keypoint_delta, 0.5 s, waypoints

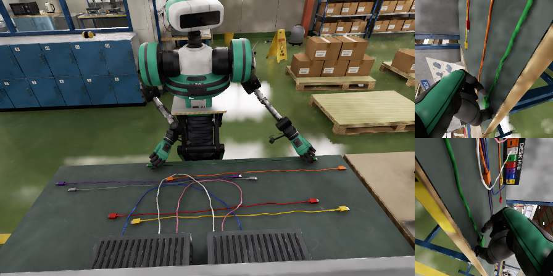R -300 783 858, -71 70 -2, 2 0 -100, 18, tips 14 24 124, 15 69 125, 6 44 74, -10 40 66, -22 39 59. L 498 783 874, 71 70 2, -2 -1 100, 17, tips 15 -24 124, 15 -69 125, 7 -44 74, -10 -40 66, -21 -39 59. Base. Camera 795, -2 59 81, 100 3 0

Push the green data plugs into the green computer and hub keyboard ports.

R500501500500501505501501496t501500501i500501500m500500500r500500500l500501500 L500504500499500505499500496t500500500i501498501m500500500r500500500l500500500 B500500500
